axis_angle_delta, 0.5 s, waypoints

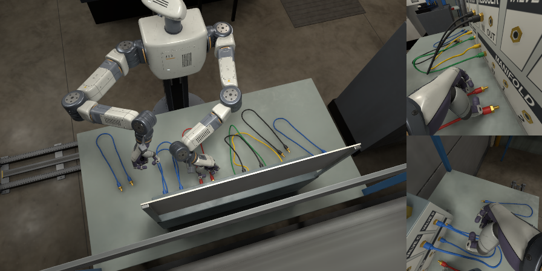R 603 -232 213, 44 38 -81, 4 -91 -41, 14, tips 17 26 106, 17 68 107, 6 43 74, -10 40 66, -22 39 59. L 657 5 31, 45 3 -89, 7 -100 0, 15, tips 17 -26 106, 17 -68 107, 6 -43 74, -10 -40 66, -21 -40 59. Base. Camera 983 -146 1350, -37 13 -92, 27 96 2

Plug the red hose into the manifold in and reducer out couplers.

right position: 0.0 0.0 0.1; gripper: 1.5; thumb: 0.0 -0.1 0.0; index: 0.0 0.0 0.0; middle: 0.1 0.0 0.0; ring: -0.1 0.0 0.0; little: 0.0 0.0 0.0
left position: 1.1 2.0 -3.2; rotation: -0.06 -0.33 0.94 0.5; thumb: 0.0 0.0 0.0; index: 0.0 0.0 0.0; middle: 0.0 0.0 0.0; ring: 0.0 0.0 0.0; little: -0.1 0.0 -0.1
base: 0.0 0.0 0.0
